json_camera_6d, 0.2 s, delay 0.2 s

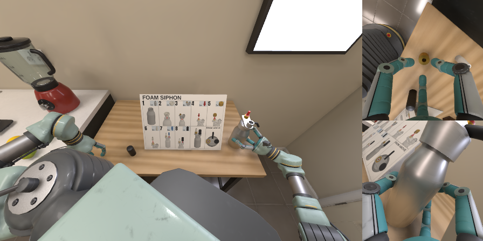R 319 70 655, -71 -52 47, 70 -52 50, 66, tips 0 -60 147, 19 25 143, -20 25 143. L -415 177 584, 0 68 73, -88 -35 33, 42, tips 0 29 147, 25 -14 146, -25 -14 147. Base. Head 33 47. Camera 1424, 0 -68 -73
{"right": {"position": [0.319, 0.070, 0.655], "rotation": [0.017, -0.681, -0.733, 0.699, -0.516, 0.495], "gripper": 0.066, "thumb": [0.000, -0.060, 0.147], "index": [0.019, 0.025, 0.143], "middle": [-0.020, 0.025, 0.143]}, "left": {"position": [-0.415, 0.177, 0.584], "rotation": [-0.479, 0.642, -0.598, -0.878, -0.348, 0.329], "gripper": 0.042, "thumb": [0.000, 0.029, 0.147], "index": [0.025, -0.014, 0.146], "middle": [-0.025, -0.014, 0.147]}, "base": [0.000, 0.000, 0.000], "head": [0.571, 0.820]}

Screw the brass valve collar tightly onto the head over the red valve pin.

{"right": {"position": [0.318, 0.072, 0.657], "rotation": [0.011, -0.681, -0.732, 0.700, -0.518, 0.492], "gripper": 0.051, "thumb": [0.000, -0.047, 0.147], "index": [0.019, 0.018, 0.142], "middle": [-0.021, 0.017, 0.143]}, "left": {"position": [-0.419, 0.196, 0.607], "rotation": [-0.479, 0.644, -0.596, -0.878, -0.350, 0.328], "gripper": 0.042, "thumb": [0.000, 0.029, 0.146], "index": [0.025, -0.014, 0.146], "middle": [-0.025, -0.015, 0.147]}, "base": [0.000, 0.000, 0.000], "head": [0.570, 0.821]}
